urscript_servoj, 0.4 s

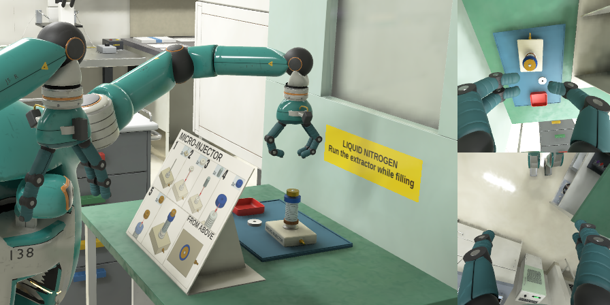R joints 107 56 -51 110 116 -111 -5, 354 -114 326, 0 0 -100, 0 100 0, 126, tips 0 -75 146, 12 74 147, -12 74 147. L joints 99 120 -93 80 -73 93 -146, 277 671 222, -1 -1 -100, -59 -80 1, 40, tips 0 29 129, 12 -28 131, -12 -28 131. Torso joints 476. Base. Camera 1189 -831 696, -57 78 -26, 80 60 3
servoj([1.8593, 0.9827, -0.8848, 1.9265, 2.0228, -1.9339, -0.0818]) # right
rq_move(0) # right
set_thumb([0.000, -0.075, 0.146]) # right
set_index([0.012, 0.074, 0.147]) # right
set_middle([-0.012, 0.074, 0.147]) # right
servoj([1.7325, 2.0935, -1.6202, 1.3977, -1.2794, 1.6287, -2.5520]) # left
rq_move(175) # left
set_thumb([0.000, 0.029, 0.129]) # left
set_index([0.012, -0.028, 0.131]) # left
set_middle([-0.012, -0.028, 0.131]) # left
set_torso([0.476])
set_base([0.000, 0.000, 0.0000])

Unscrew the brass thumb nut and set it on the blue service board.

servoj([1.6818, 2.0847, -1.6914, 1.3868, -1.2473, 1.5160, -2.6286]) # left
set_base([0.000, 0.000, 0.0002])
